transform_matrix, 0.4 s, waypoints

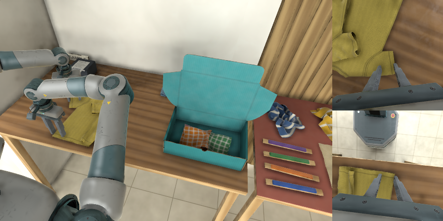R 473 195 21, 1 0 -100, 5 100 0, 44. L 710 249 21, 0 1 -100, -47 88 0, 44. Base. Camera -55 -430 840, 70 15 -70, 24 -97 3
right matrix: -0.999 0.049 0.006 0.473 0.049 0.999 -0.001 0.195 -0.006 -0.001 -1.000 0.021; gripper: 0.044
left matrix: -0.881 -0.473 0.002 0.710 -0.473 0.881 0.005 0.249 -0.004 0.004 -1.000 0.021; gripper: 0.044
base: 0.000 0.000 0.000

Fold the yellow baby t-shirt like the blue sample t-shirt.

right matrix: -0.999 0.049 0.006 0.473 0.049 0.999 -0.001 0.195 -0.006 -0.001 -1.000 0.014
left matrix: -0.881 -0.473 0.002 0.710 -0.473 0.881 0.005 0.250 -0.004 0.004 -1.000 0.013
